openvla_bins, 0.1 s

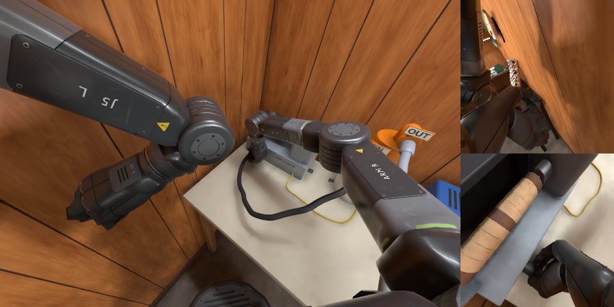R 106 -2 837, -36 21 91, 65 76 8, 19, tips 16 28 124, 22 63 127, 4 62 126, -13 58 122, -28 54 109. L -203 87 317, -40 57 72, 79 -18 59, 50, tips 15 -14 124, 24 -79 125, 6 -80 125, -10 -40 66, -22 -39 60. Base. Head -9 46. Camera 1464, 0 -69 -72

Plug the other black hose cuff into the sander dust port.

129 126 128 128 128 128 11 128 128 128 128 128 128 128 128 128 128 128 128 128 128 128 128 128 128 128 128 128 133 128 128 128 128 128 128 128 128 128 128 128 128 128 128 128 128 128 128 128 128
